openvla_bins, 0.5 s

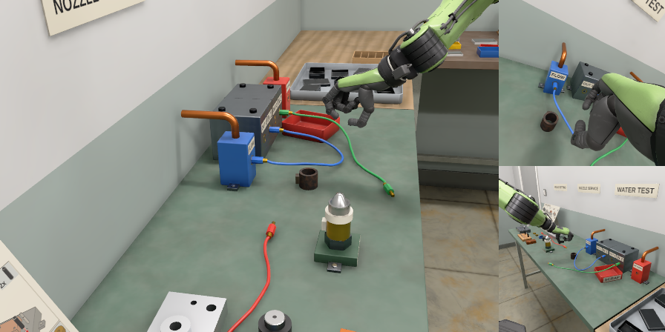R 200 -92 1074, -21 87 44, -78 -42 46, 12, tips 17 28 107, 18 66 108, 6 44 74, -10 41 66. Base. Camera 1417, -5 -89 -45

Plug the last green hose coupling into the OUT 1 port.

130 165 146 128 128 128 31 128 128 128 128 128 128 128 128 128 128 128 128 128 128 128
